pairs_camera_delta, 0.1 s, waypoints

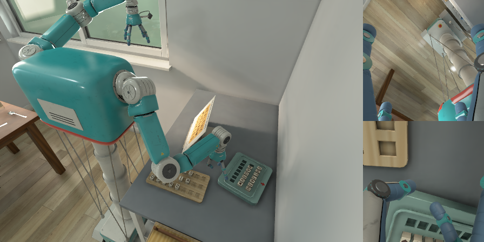R 177 231 988, 0 77 64, 90 -28 34, 28, tips 0 -21 123, 93 0 111, 0 20 123, -94 0 111. L -244 -444 1029, 1 76 65, 92 24 -30, 126, tips 0 73 123, 73 0 123, 0 -73 123, -73 0 123. Base. Camera 894, 0 -76 -65

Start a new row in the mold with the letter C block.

R: position x=-42 y=+1 z=+0 rotation rx=-0.1 ry=-7.6 rz=-5.8 grip=+1 thumb thumb_x=+0 thumb_y=+0 thumb_z=+0 index index_x=+3 index_y=+0 index_z=-3 middle middle_x=+0 middle_y=+0 middle_z=+1 ring ring_x=-2 ring_y=+0 ring_z=-2 | L: position x=+0 y=+0 z=+0 rotation rx=-0.1 ry=+0.0 rz=+0.0 | base forward=+0 left=+0 turn_left=+0.0
